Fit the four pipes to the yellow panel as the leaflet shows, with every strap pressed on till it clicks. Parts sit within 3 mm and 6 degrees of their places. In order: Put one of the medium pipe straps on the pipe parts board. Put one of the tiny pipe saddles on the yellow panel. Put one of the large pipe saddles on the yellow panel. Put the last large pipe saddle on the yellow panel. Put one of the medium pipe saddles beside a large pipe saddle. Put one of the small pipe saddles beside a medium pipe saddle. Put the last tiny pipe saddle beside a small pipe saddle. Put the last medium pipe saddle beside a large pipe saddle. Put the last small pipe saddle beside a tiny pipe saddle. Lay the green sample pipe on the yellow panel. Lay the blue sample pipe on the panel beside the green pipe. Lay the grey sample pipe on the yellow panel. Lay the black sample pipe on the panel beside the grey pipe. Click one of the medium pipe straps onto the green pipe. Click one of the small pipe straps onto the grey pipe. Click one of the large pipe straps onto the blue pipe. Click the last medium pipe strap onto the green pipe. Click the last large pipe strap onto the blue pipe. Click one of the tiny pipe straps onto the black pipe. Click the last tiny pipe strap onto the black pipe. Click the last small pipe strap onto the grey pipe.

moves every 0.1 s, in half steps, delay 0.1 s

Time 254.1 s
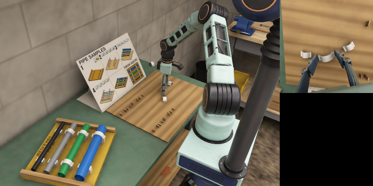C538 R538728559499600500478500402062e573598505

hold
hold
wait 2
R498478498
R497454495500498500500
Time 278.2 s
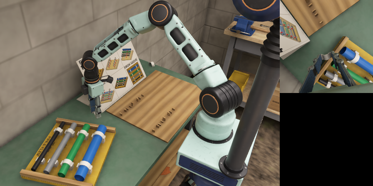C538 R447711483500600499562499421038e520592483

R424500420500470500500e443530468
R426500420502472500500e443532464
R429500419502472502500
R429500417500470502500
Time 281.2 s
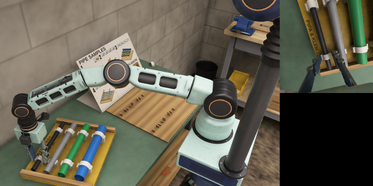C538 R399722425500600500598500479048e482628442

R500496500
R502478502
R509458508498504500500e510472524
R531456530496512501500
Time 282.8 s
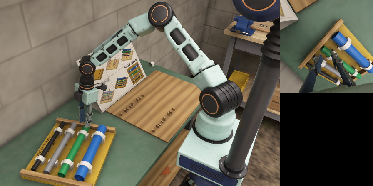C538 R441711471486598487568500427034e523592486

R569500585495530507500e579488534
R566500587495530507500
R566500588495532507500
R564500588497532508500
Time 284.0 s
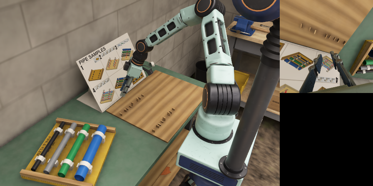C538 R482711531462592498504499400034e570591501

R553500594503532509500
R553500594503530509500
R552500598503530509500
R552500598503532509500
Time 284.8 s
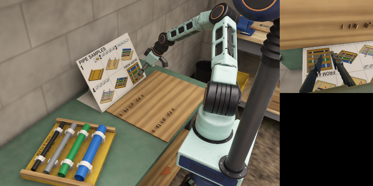C538 R504711573453586520458499409034e585601505

R545500601507530507500
R545502601507530507500
R541504602507532507500
R539504602509532506500
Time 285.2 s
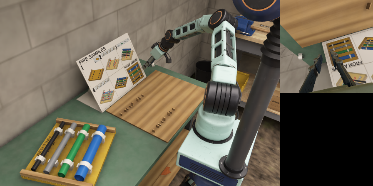C538 R514711596455583534439498421034e586608508

R537506602509530506500
R536510598509528506500
R533516589508526503500
R523520569508522501500
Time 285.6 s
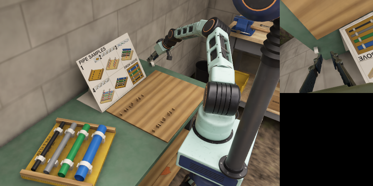C538 R522713618460579547423498437034e581619512

R514522547506516501500
R504516523
R501506506
hold
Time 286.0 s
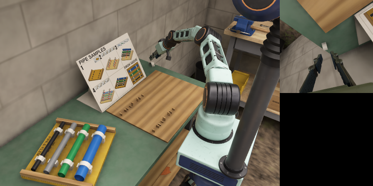C538 R526717629464577553416499446034e575629514

hold
R500516500
R500532500500502500500
R498542500
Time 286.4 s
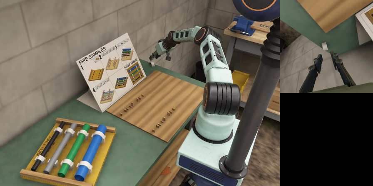C538 R526718629465576554416499446034e575629514

R498540500
R500534500
R500524500
R500512500
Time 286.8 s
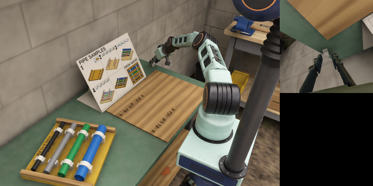C538 R526726629465577554415499447034e574636515

hold
hold
R500500500500500500476
hold
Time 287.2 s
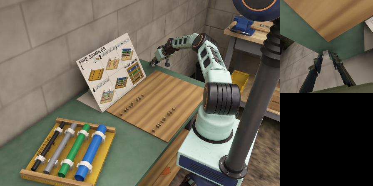C538 R526728629465576554415499447034e574637515

hold
hold
hold
hold
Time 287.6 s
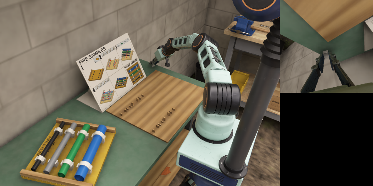C538 R526728629465576554415499447020e574637515

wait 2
R500476498
R498450498
R496424489500498500500
R490412478e520420487
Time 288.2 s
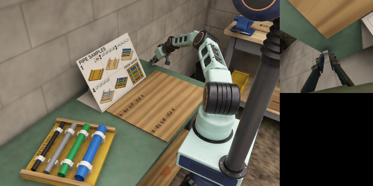C538 R526723629465576555415499447020e575632515

R480408462500496500500e520406479
R469414444498492500500e513400472
R462430428498492500500
R455446417498490502500
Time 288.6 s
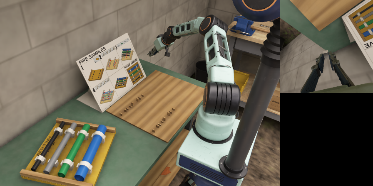C538 R522704621463576554417500444020e578612510

R451460408498490502500
R449470406498488500500
R446482403498488500500
R446490403498488500500
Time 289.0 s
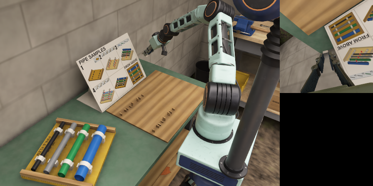C538 R512694601460576551421500438020e578593502

R446496401498488500500
R446498403498488500500
R446500403498488500500
R446500401498488500500
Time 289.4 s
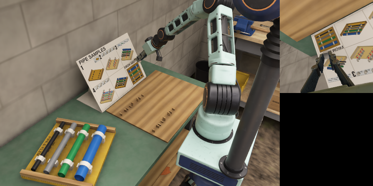C538 R501692580456576547427500432020e573582494

R446500401500488500500
R448500404500488500500
R448500404498490500500
R446500401498490500500
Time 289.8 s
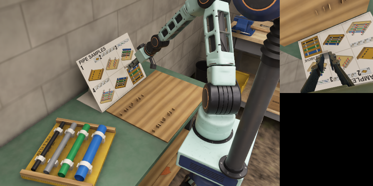C538 R489692558452576543433500426020e565574486

R446500403500488500500
R448500404500488500500
R446500401498488500500
R446500403498490500500
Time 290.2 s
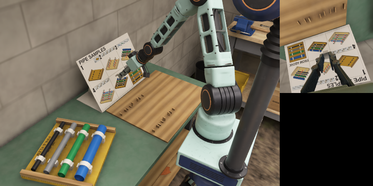C538 R478693536448576539439500421020e555568477

R446500401500490500500
R446500401500488500500
R448500404500488500500
R446500401498488500500
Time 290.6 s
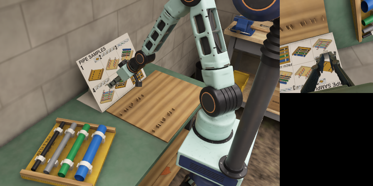C538 R467693515446576535446500416020e545564467

R446500401498488500500
R448500404500488500500
R448500402500490500500
R448500402500490500500
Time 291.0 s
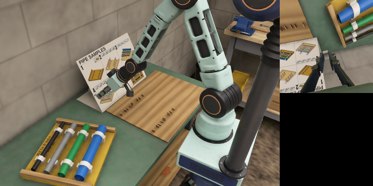C538 R456693493443577530453499411019e536562457

R448500404500488500500
R446500403500488500500
R446500401500488500500
R448500402500490500500
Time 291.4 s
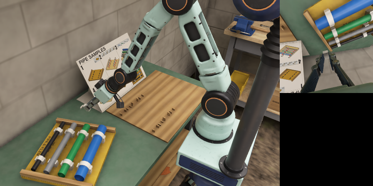C538 R445693471441577525461500408019e528562445

R448504402500490502500
R448508404500488500500
R446514403500488500500e465518455
R448520404498490500500e461524457
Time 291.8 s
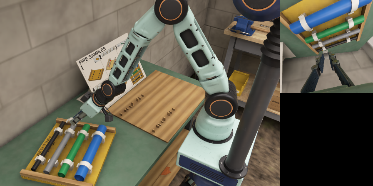C538 R434694450439577520468500405019e521564433

R451530408500490502500e456532460
R452542411500488502500e450540463
R460558426500490500500e444548474
R471568444500494500500e443554488
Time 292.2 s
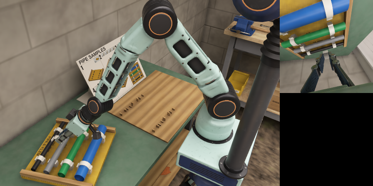C538 R423700429437577515476499403019e511571423

R483566467
R493552485498498502500
R499530496498498500500
hold
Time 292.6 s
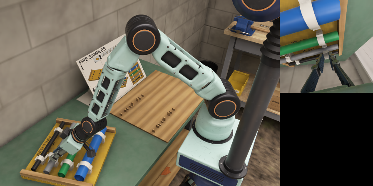C538 R419714421437577513478499402019e501582422

hold
hold
R500510500
R500518500
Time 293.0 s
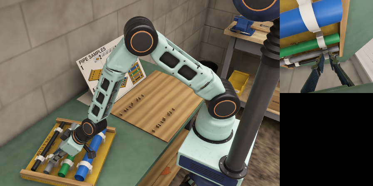C538 R419715421437577513479499402019e500582422

R500518500
R500514502
R500514500
R500516500
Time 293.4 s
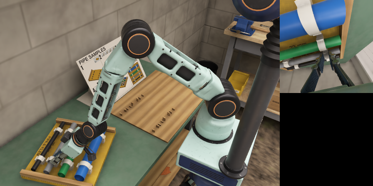C538 R419718421437577513479499402019e498585423

R500512500
hold
hold
R500502500
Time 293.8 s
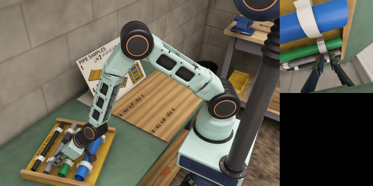C538 R419720421437576513479499402019e497586423

R500498500500500498514
R500498500500500498507
hold
hold
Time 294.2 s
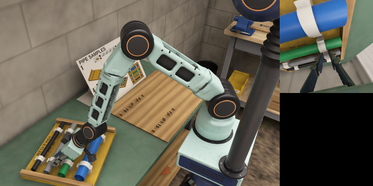C538 R419720421438577513479500402027e497586423

R500496500
R502478500
R502456500
R500430502
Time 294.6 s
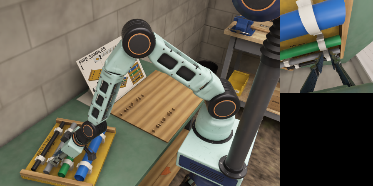C538 R419716421438577513479500402027e499584422

R502418502498500498500
R503426505499500494500
R505444509499500492500
R503452509500500490500
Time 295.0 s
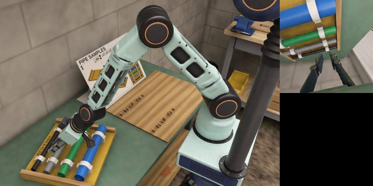C538 R420701422440579512479499402027e509573418

R504458511498500489540
R506472511496500487540e523508404
R507480517497502483540
R506480515497500483540
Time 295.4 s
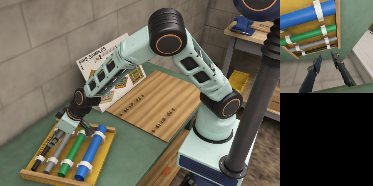C538 R421693425447584510480499402045e516571403

R512486524496502477540
R516498535495502471534
R513502529496500475500
R506502513498500487500
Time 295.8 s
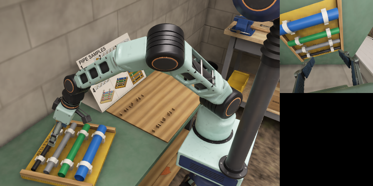C538 R423691430464593507479499402100e515576392

hold
hold
hold
hold
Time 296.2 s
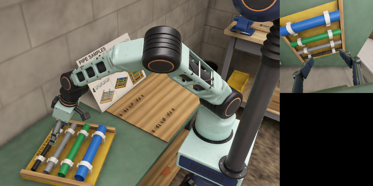C538 R424691431466594506479499402100e513577392

hold
hold
hold
hold
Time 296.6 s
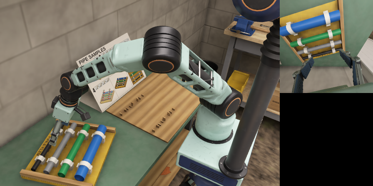C538 R424691431466594507479499402100e513577392

hold
hold
hold
hold
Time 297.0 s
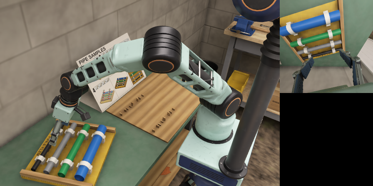C538 R424691431466594507479499402100e513577392

done
